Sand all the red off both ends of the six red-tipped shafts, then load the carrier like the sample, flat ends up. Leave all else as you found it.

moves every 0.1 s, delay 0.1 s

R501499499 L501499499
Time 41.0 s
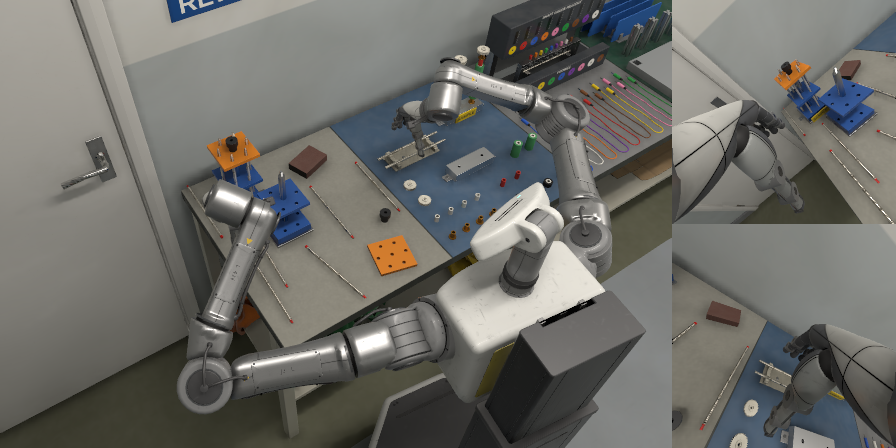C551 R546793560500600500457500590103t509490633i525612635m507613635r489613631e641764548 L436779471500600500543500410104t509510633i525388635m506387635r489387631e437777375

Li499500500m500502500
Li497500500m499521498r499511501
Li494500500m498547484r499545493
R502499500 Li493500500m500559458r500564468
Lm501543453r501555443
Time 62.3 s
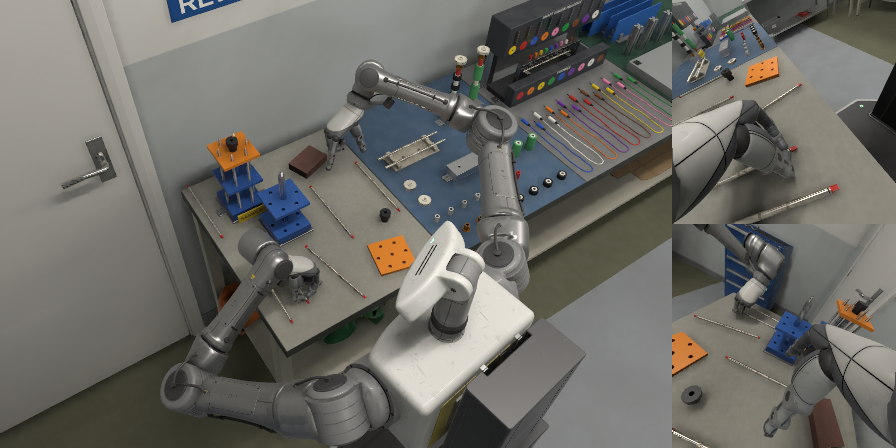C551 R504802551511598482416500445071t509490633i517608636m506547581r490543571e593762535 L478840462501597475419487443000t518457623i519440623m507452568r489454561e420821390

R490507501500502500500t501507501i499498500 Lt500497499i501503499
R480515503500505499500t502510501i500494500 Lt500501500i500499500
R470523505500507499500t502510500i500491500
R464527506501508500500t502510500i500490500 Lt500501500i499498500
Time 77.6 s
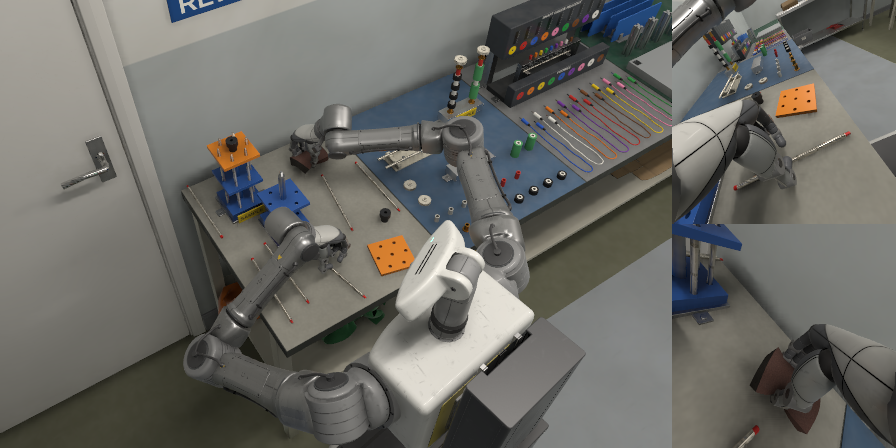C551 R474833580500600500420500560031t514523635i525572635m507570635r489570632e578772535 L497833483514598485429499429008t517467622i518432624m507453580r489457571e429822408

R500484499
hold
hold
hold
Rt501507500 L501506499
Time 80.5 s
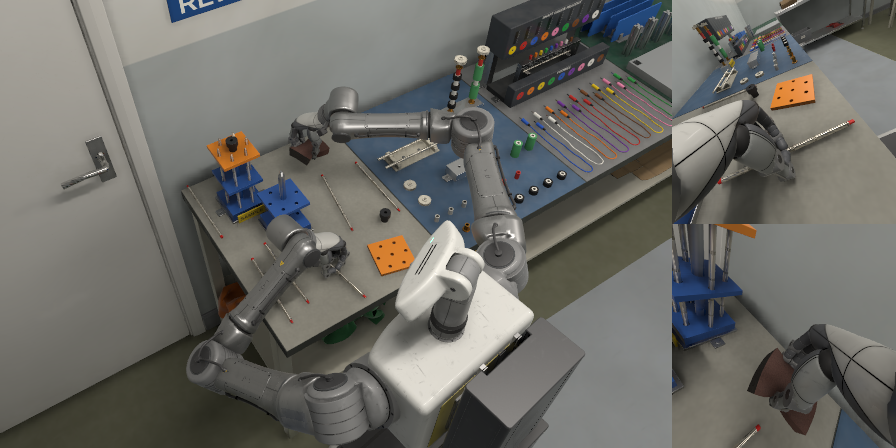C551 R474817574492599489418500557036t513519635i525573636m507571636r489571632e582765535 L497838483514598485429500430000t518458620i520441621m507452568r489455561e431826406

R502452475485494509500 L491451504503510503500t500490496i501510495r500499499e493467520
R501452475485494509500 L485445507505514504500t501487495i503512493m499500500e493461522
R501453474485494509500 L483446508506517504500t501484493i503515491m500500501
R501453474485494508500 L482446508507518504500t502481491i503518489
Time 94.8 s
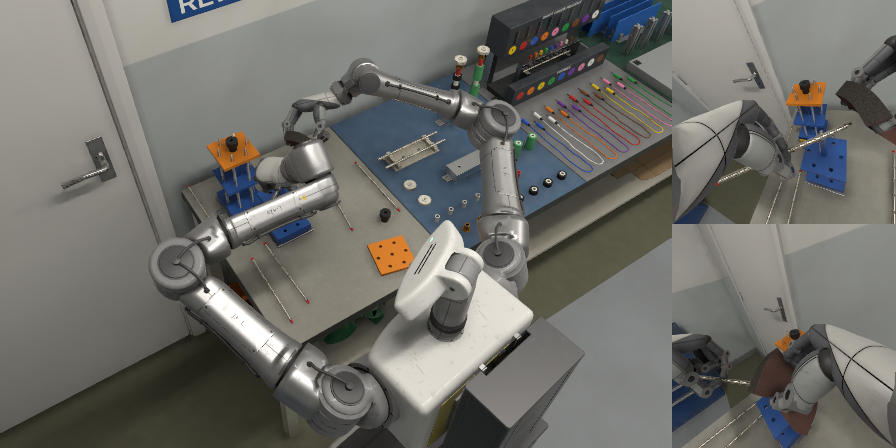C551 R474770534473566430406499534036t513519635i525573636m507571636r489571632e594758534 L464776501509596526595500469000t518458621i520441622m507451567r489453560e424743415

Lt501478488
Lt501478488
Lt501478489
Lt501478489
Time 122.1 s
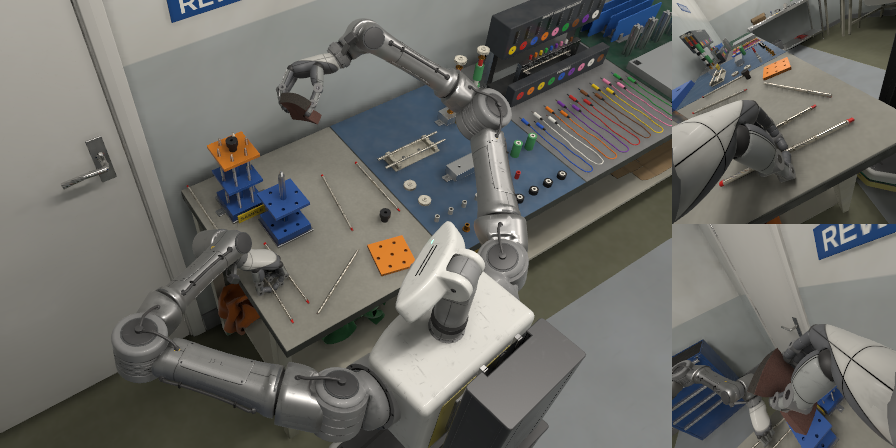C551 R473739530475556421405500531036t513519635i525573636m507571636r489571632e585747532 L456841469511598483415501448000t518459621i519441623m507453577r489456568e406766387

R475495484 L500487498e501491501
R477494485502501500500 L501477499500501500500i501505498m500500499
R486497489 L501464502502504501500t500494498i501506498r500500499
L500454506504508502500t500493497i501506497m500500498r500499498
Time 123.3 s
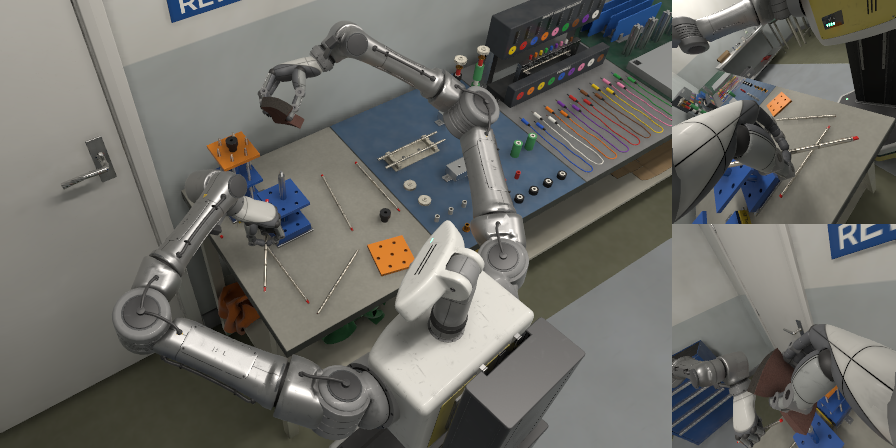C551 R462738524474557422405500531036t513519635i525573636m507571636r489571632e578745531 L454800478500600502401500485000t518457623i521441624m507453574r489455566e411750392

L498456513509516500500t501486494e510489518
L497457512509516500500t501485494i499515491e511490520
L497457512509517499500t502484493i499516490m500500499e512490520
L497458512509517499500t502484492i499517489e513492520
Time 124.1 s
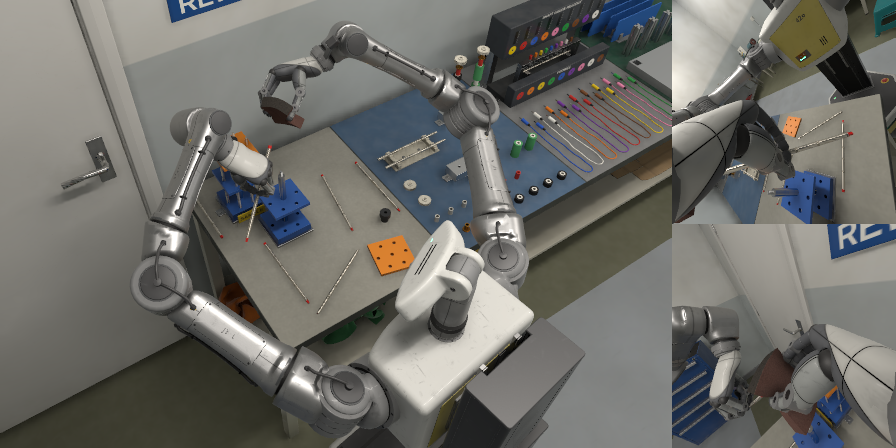C551 R462738524474557422405500531036t513519635i525573636m507571636r489571632e578745531 L452767489508597525404501529000t518457623i520441624m507453572r489455564e419741405

Lt503479490i504520487m500499499
Lt503479489i504521486
Lt503478489r500500499
Lt503477488i504522485m500500499
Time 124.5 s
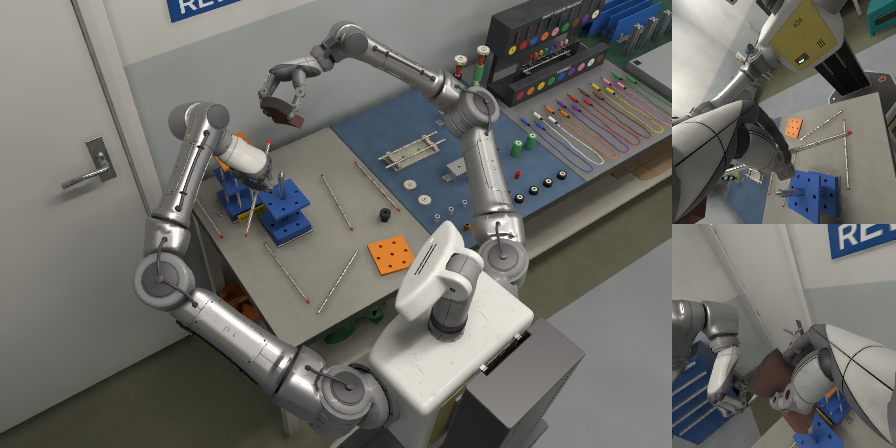C551 R462738524474557422405500531036t513519635i525573636m507571636r489571632e578745531 L452766490509596526405500532000t518457623i520441624m507452571r489455563e419741406

Lt503477488
R501499498 Lt503476487i504523484
Lt504475486i505524483m500500499r500499499
R501499499 Lt504475486
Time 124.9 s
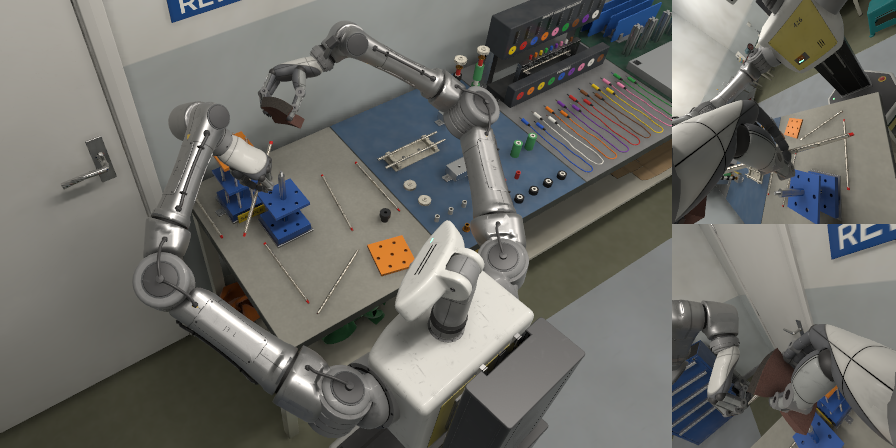C551 R463738524474557422405500531036t513519635i525573636m507571636r489571632e578745531 L452766490509596526405500532000t518457623i520441624m507452570r489455563e419741406

R501499499 Lt504474486i505525482m500500499
Lt504473485
R500499494501500499500 Lt504472484i506526481m500500499r500500499
R497500484505501498500 Lt504472483
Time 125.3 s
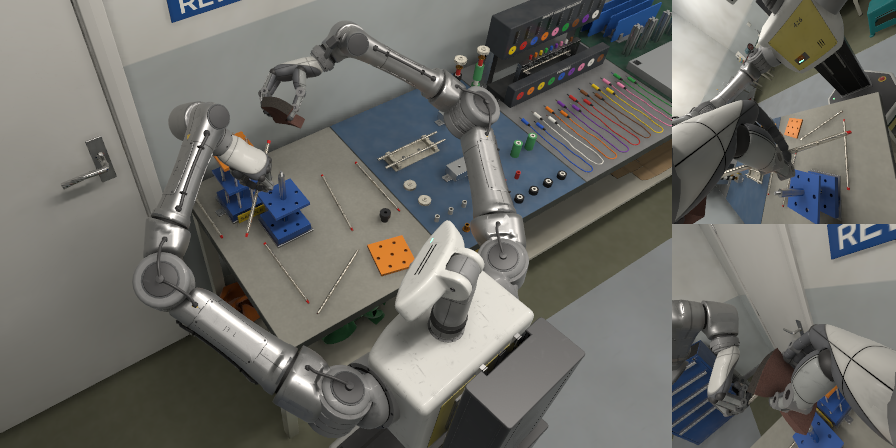C551 R463738524474557422405500532036t513519635i525573636m507571636r489571632e578745531 L452766490509596526405500532000t518457623i519441624m507452569r489454562e419741406

R494501474509502497500 Lt504471483i506527479
R493501469511503496500 Lt504471483m500499499
R493502471509502497500e498485495 Lt504471483
R494507478505501498500 Lt504471483
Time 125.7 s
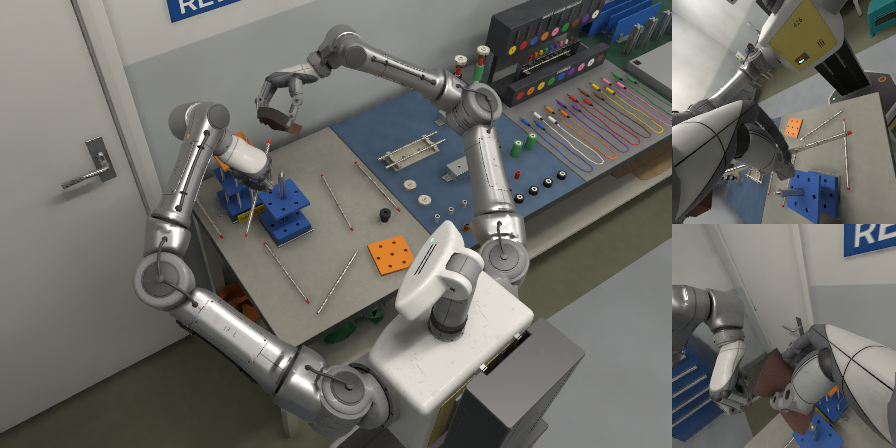C551 R461739516475566429406500534036t513519635i525573636m507571636r489571632e579741530 L452766490509596526405500532000t518457623i519441624m507452569r489454561e419741406

R491511487 Lt504471483
R480510496 Lt504471483
R480507499 Lt504471483
R499503494 L500499499t504471483
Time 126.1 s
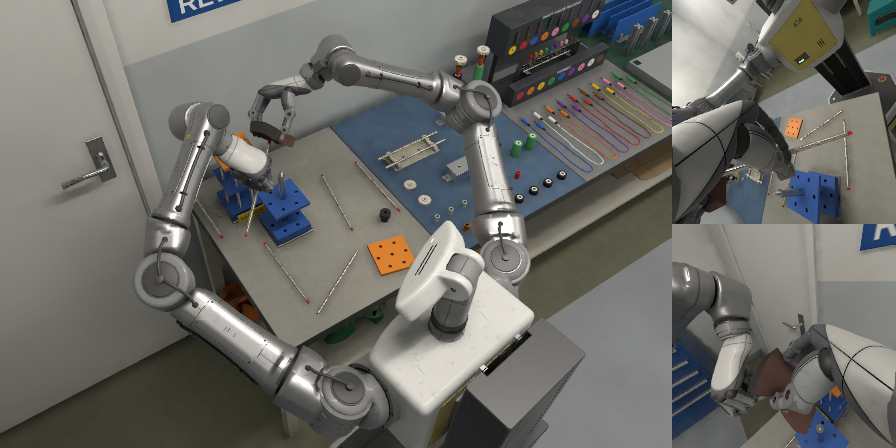C551 R456743511475569432406500535036t513519635i525573636m507571636r489571632e576739529 L452766490509596526405500532000t518457623i520441624m507451568r489454561e419741406

R522500489 Lt504471483i506526480
R534498486 Lt504471483
R526498490 Lt504471483
R500500499 Lt504471484i506527480
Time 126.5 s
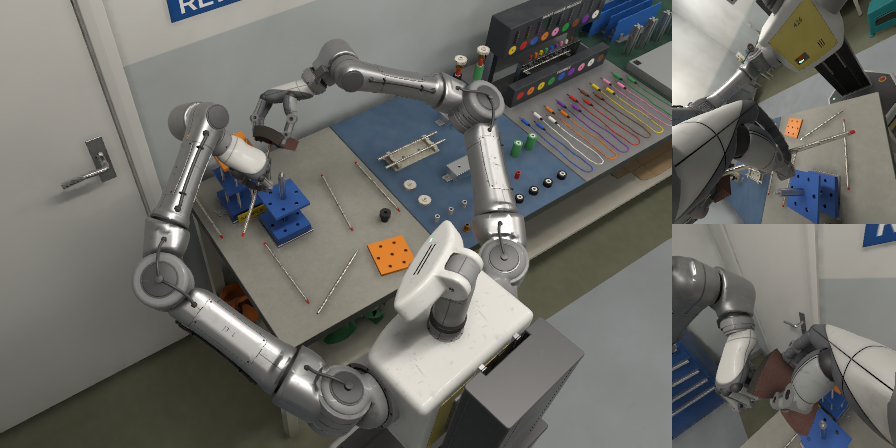C551 R461743508475569432406500535036t513519635i525573636m507571636r489572632e581740530 L452766490509596526405500532000t518457623i520441624m507451568r489454561e419740406

R477501507e474501499 Lt504471484
R466501511e464501497 Lt504471484
R476500507 Lt504471483
R502498497 Lt504471483
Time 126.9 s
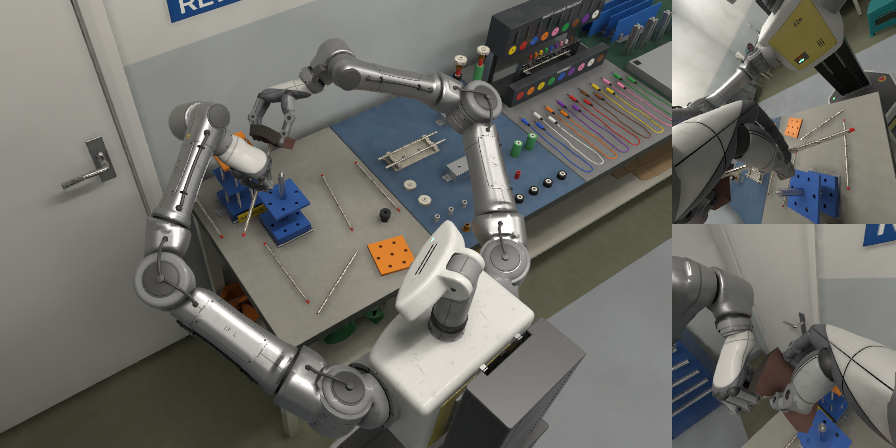C551 R454744510476569432406501534036t513519635i525573636m507571636r489572632e573740529 L451766490509596526405501532000t518457623i519441624m507451568r489454561e420741407

R524497489 Lt504471483
R534497487 Lt504471483
R525499491 Lt504471483
R500500500 Lt504472484
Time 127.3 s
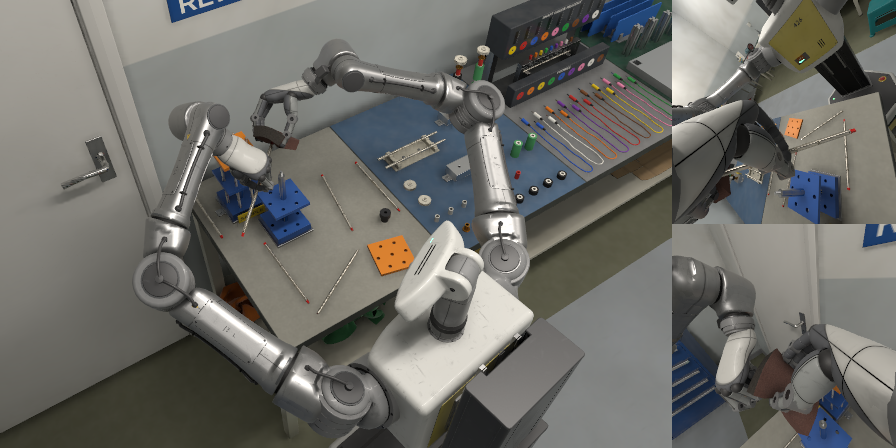C551 R461743508475569432406500535036t513519635i525573636m507571636r489572632e581739530 L452765490509596526405500532000t518457623i519441624m507451568r489454561e419741406

R477501507 Lt504472484
R466501510e464501497 Lt504472484
R476500506 Lt504472484
R502498497 Lt504472484
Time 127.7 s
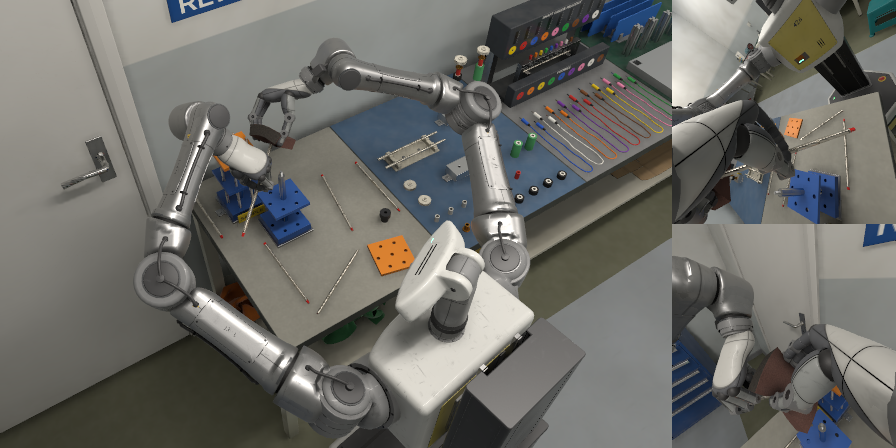C551 R454744510476569432406501534036t513519635i525573636m507571636r489572632e573740529 L451766490509596526405501532000t518457623i519441624m507451568r489454561e420741407

R524497490 Lt504472483
R534498487500501501500 Lt504472484
R525499490 Lt504472484
R499500499 Lt504472484
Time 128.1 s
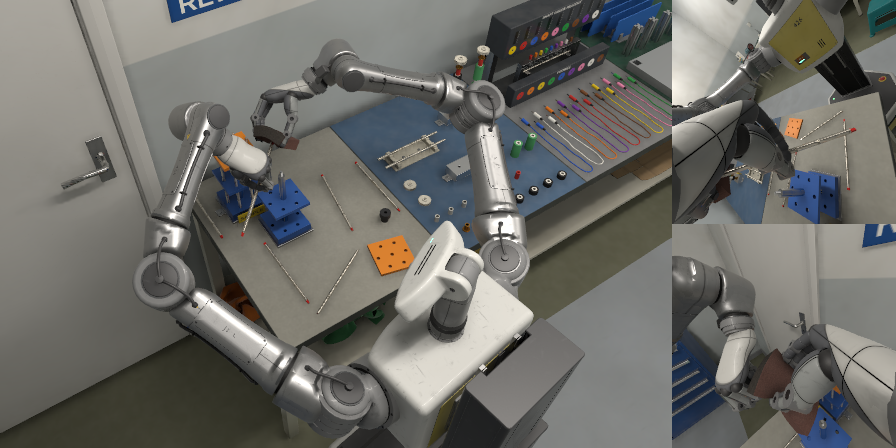C551 R461743508475569432406500535036t513519635i525573636m507571636r489572632e582739530 L452765490509596526405500532000t518457623i519441624m507451568r489454561e420741406

R476500507 Lt504472483
R466501510 Lt504472484
R476500507e474499497 Lt503472484
R502498498e500497499 Lt503472484
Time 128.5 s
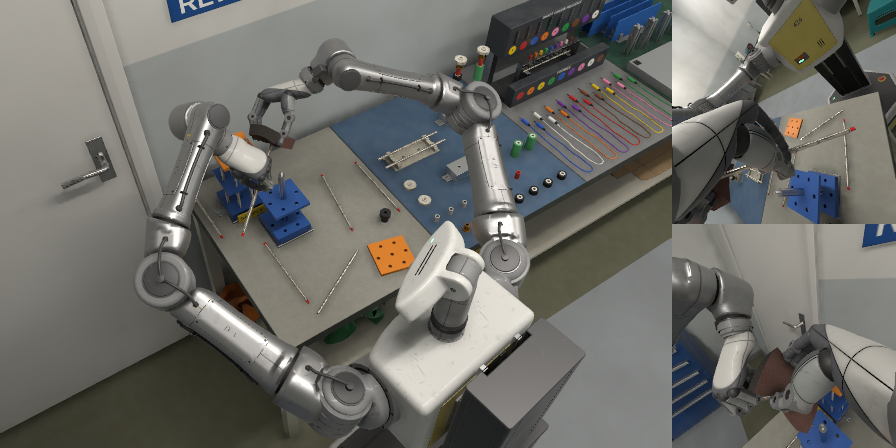C551 R455744510475569432406500535036t513519635i525573636m507571636r489572632e576740530 L452766490509596526405500532000t518457623i519441624m507451568r489454561e420741407

R524497490 Lt503471483
R534498487 Lt503472483
R525499490 Lt503472483
R499500499 Lt503472483
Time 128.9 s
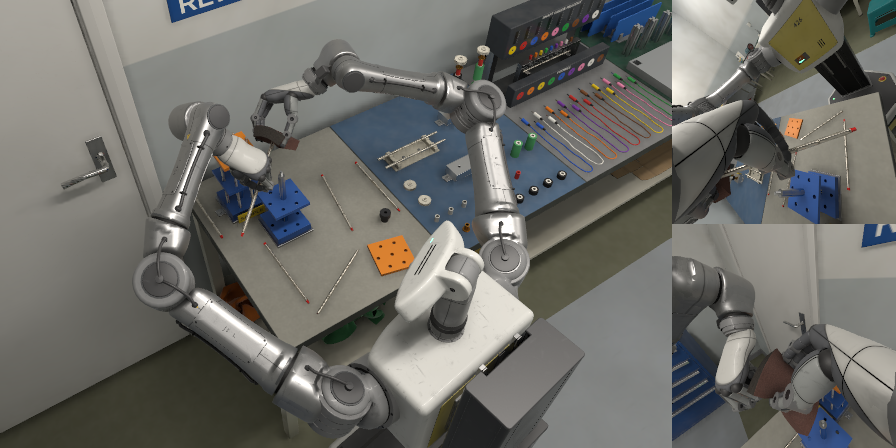C551 R461743508474569432406500535036t513519635i525573636m507571636r489572632e582739530 L452765490509596526405500532000t518457623i519441624m507451568r489454561e419741406

R477501507 Lt503472484
R467501510 Lt503472484
R476499507r500498499 Lt503472484
R501498498 Lt503472484
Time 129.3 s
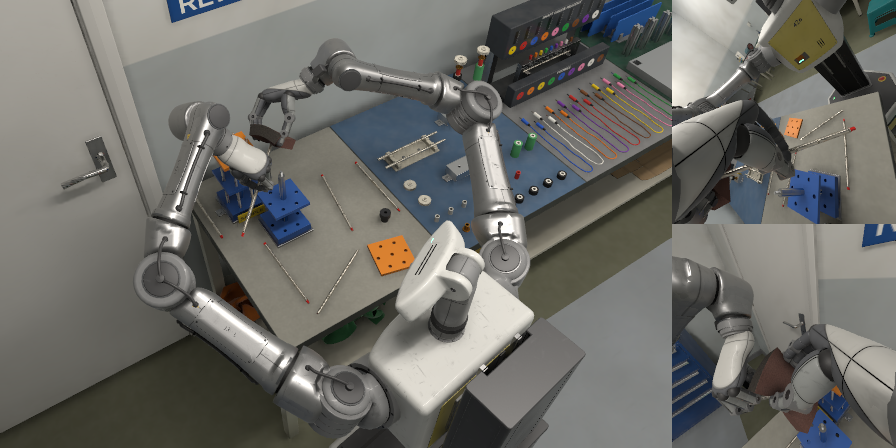C551 R456744510475569432406501535036t513519635i525573636m507571636r489572632e576740530 L452766490509596526405500532000t518457623i519441624m507451568r489454561e420741407

R524497490 Lt503472484
R534498486r500498499e531498502 Lt503472484
R525499490 Lt503472484
R499500499r500499499 Lt503472483
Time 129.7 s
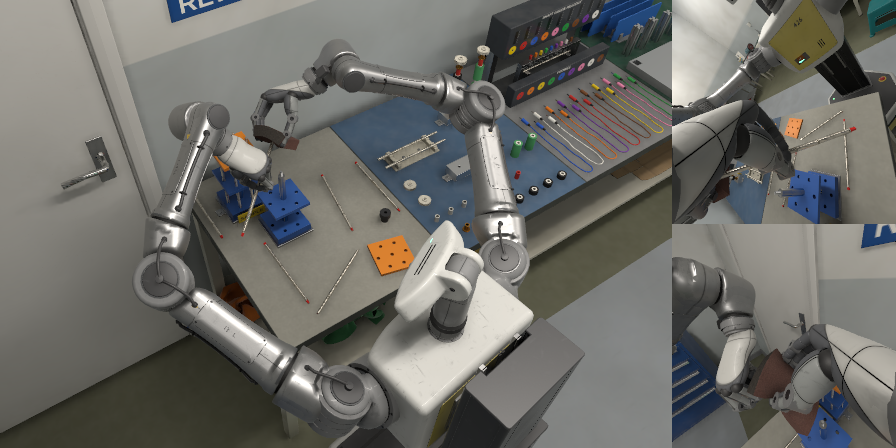C551 R461743508474569432406500535036t513519635i525573636m507571636r489572632e582739530 L452765490509596526405500532000t518457623i519441624m507451568r489454561e419740406

R482498508 Lt503472483
R486492513r500499500 Lt503472484
R500488514r500499500 L500499498500497499500t503472484
R507490511499500501500r500499500 L503497498499489497500t503472484
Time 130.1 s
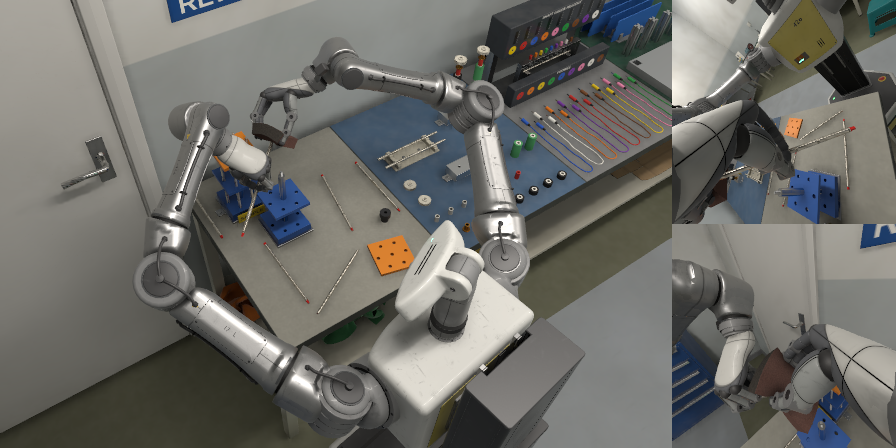C551 R458742510475569432406501535036t513519635i525573636m507571636r489573631e579739530 L451766490509596526405501532000t518457623i519441624m507451568r489454561e420741407

R506497508 L502498498498479495500t503472484
R503505507498500501500 L499499498497470492500t503472483e487500473
R502510507498500501500 L499500498497463490500t503472483
R503511508497500501500 L500499498497459488500t503472484
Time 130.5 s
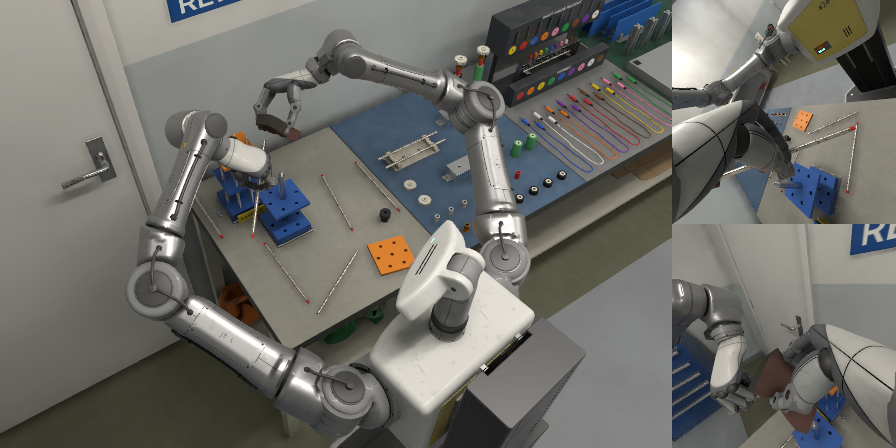C551 R460742515474567430406500535036t513519635i525573636m507571636r489574632e580742531 L452766490509596525400509500000t518457623i519442624m507451568r489454561e415740396

R504510509497500501500 L500499498497457488500t503472484e490490457
R505510510497500501500 L500498499497456488500t503472484
R505511510497500501500 L501498499497456488500t503472483
R504512510497500501500e501510503 L501498499497456488500t503472483e507470464
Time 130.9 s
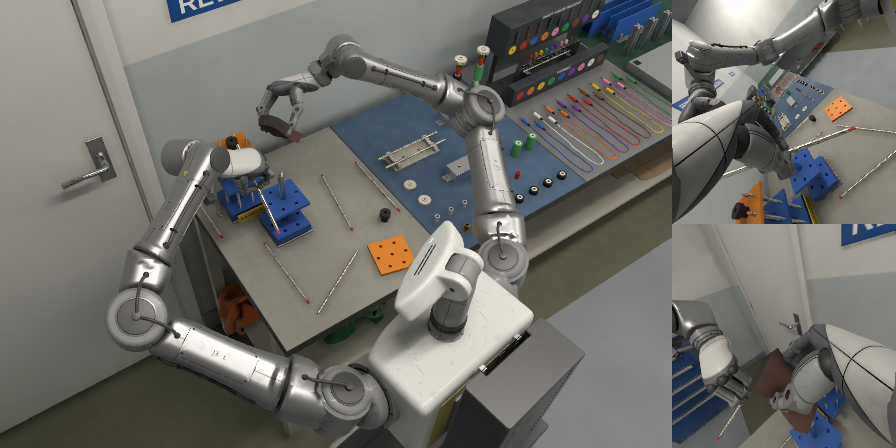C551 R461746519474564428406500535036t513519635i525573636m507571636r489574632e581745532 L452766490508596525416521449000t518457623i519442624m507451568r489454561e412736382

R503511508497500501500e501508502 L501498498498462490500t503472484
R503507504 L501498498499478494500t503472484
Lt503472484
Lt503472483
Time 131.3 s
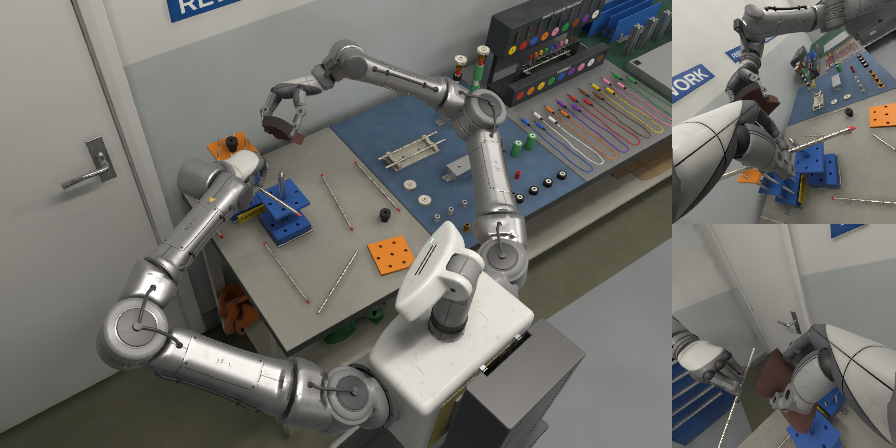C551 R463750522473561425406500535036t513519635i525573636m507571636r489574632e583748533 L452765490509596526454527415000t518457623i519442624m507451568r489454561e416725371

Lt503472483
Lt503472483
Lt503472484
L502498498t503472484
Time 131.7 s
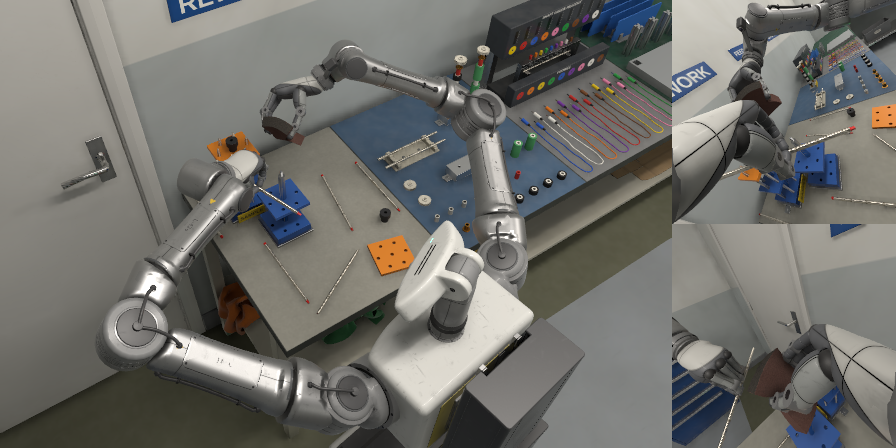C551 R462750522473561425406501535036t513519635i525573636m507571636r489574632e583748533 L452766490509596526455527415000t518457623i519442624m507451568r489454561e416725370

R501498499 L502498498t503472483
Lt503472483
Lt503472483
Lt503472484
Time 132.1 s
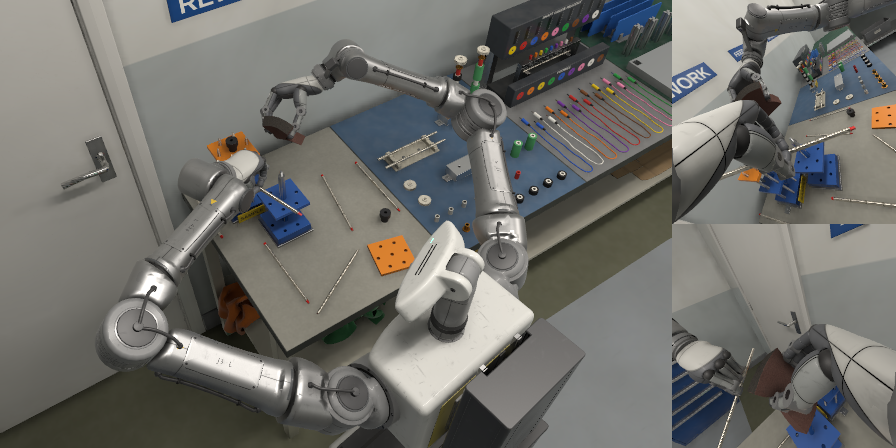C551 R463750522473561426406501535036t513519635i525573636m507571636r489574632e583748533 L452765490509596526455527415000t518457623i519442624m507451568r489454561e416724370

L501499499500499500500t503472484
R501503500499500501500 L500499500499489497500t503472483i506527479
R502508502498499501500 L500499500498475494500t503472483e516472493
R503512504498499501500 L502498499497467491500t503472483
R503513503498500501500 L504498498497465490500t503472484
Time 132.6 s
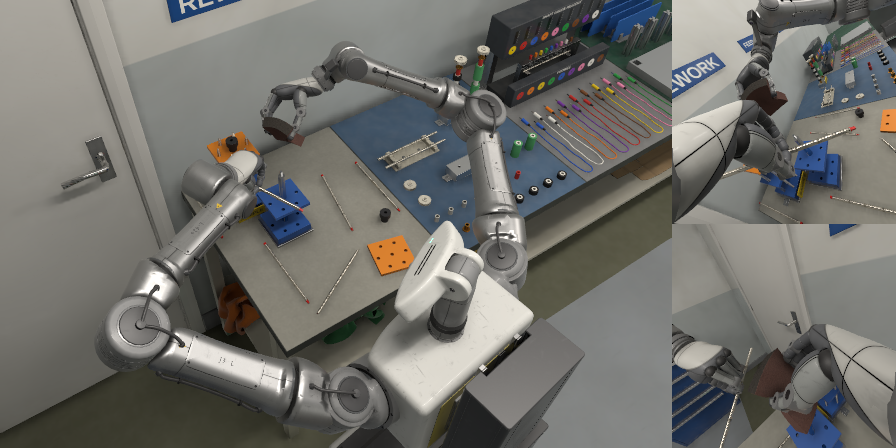C551 R463752523473559424406500534036t513519635i525573636m507571636r489574632e583750533 L451766490509596526476527407000t518457623i519442624m507451568r489454561e421716367

R502514501497500501500 L502499498497464490500t503472484e510486503
R500515500497500501500 L501500499497461490500t503472484
R500515500497500501500 L501499499497458489500t503472484
R501516500497500501500 L501498499497456489500t503472484e516484524
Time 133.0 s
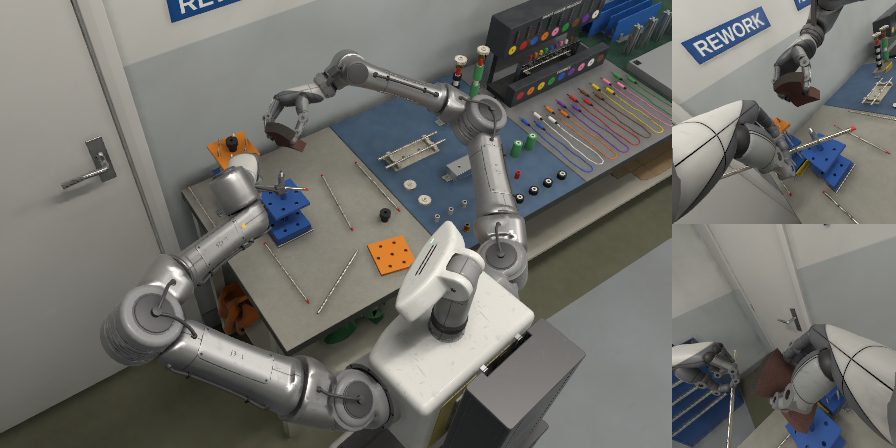C551 R463757523472557422406500534036t513519635i525573636m507571636r489574632e584754534 L452766490509596525522523405000t518457623i520442624m507451568r489454561e424712368

R502515500497500501500 L501498499496456489500t503472484
R502514500497500501500 L502498499496458489500t503472484
R501512501497500502500 L502499499496460489500t503472484e527479532
R500510501 L501499499496466491500t503472484
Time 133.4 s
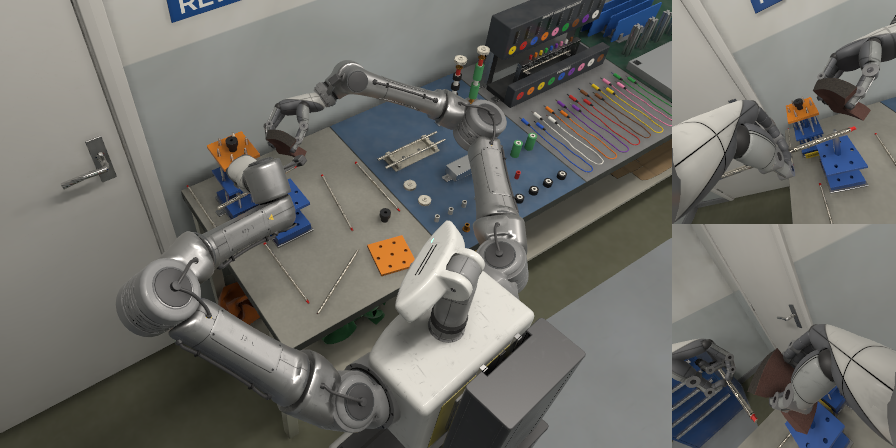C551 R464764524471552420406501534036t513519635i525573636m507571636r489574632e586760535 L452765490509596527580509440000t518457623i520442624m507451568r489454561e433702380

R501508500498500501500 L500499499496473494500t503472484
R498508493499498500500 L501499498498485497500t503472484
R493509487499495499500 L501499498499494499500t503472484
R481508487500493499500 Lt503472484
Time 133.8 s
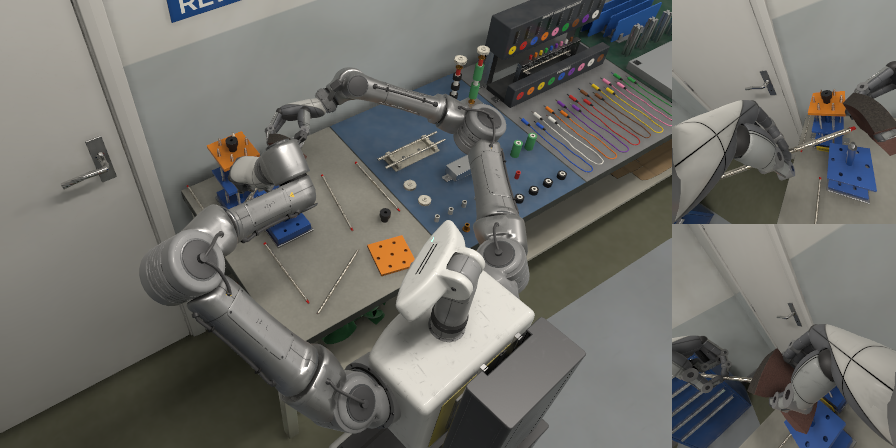C551 R463768523472550418405500532036t513519635i525573636m507571636r489574632e584763535 L452765490508596527595501468000t518457623i520442624m507451568r489454561e439699386

R472506493499493499500 Lt503472484
R488503494e479502499 Lt503472484
R514501492 Lt503472483
R533497490501500500500 Lt503471483
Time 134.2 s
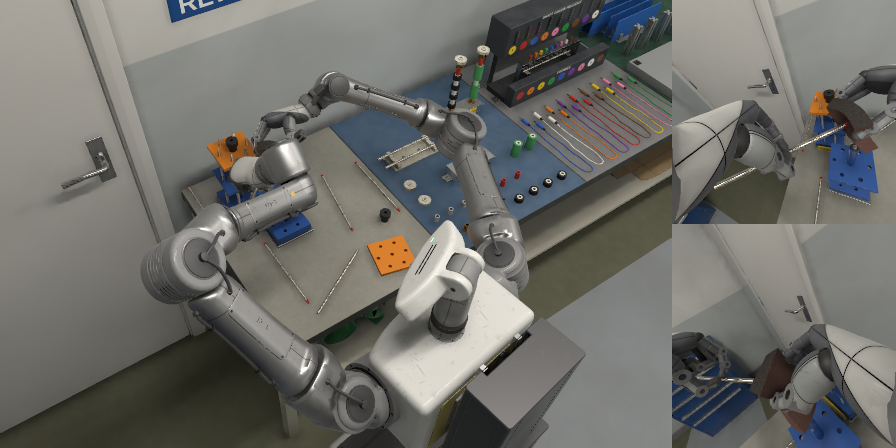C551 R456771521480549415403502524036t513519635i525572636m507571636r489574632e575765535 L451766490508596526595500469000t518457623i519442624m507451568r489454561e439699386

R534497490 Lt503471483
R510499496 Lt503471483
R483500503 Lt503472483
R467501506 Lt503472484
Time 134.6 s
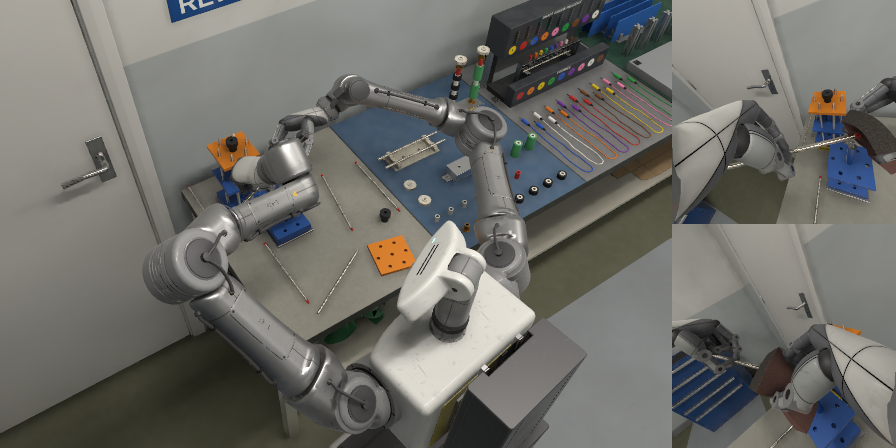C551 R466770518479550416403502525036t513520635i525573636m507571636r489574632e583764535 L453765490508596526595501468000t518457623i520442624m507451568r489454561e439699386

R468500506 Lt503472483
R491499500 Lt503472483
R517497494e515498501 Lt502471483
R533497491e532498502 Lt502471483
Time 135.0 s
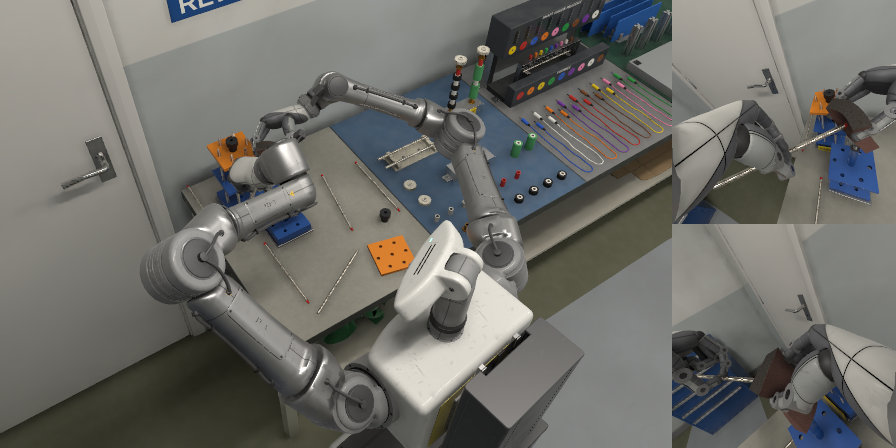C551 R456771520480549415403502524036t513519635i525572636m507571636r489574632e575765535 L451766490508596526595500469000t518457623i519442624m507451568r489454561e439699386

R532498491e530498501 Lt503471483
R509500496e507500500 Lt503471483
R483500503 Lt503471483
R467500506 Lt503472483
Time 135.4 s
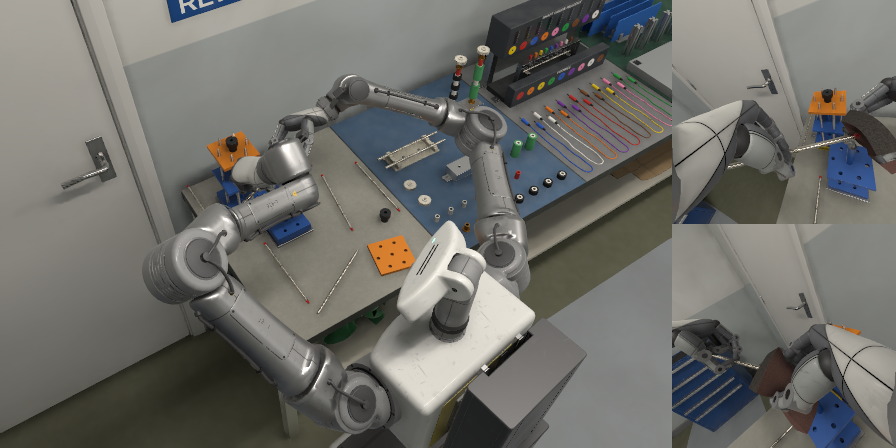C551 R467770518479550416403502525036t513520635i525573636m507571636r489574632e586764535 L453765490508596526595501468000t518457623i520442624m507451568r489454561e439699386

R468500506 Lt503472483
R491499500500502500500 Lt502472483
R518497493501505501500 Lt502471483
R534497489501508502500 Lt502471483
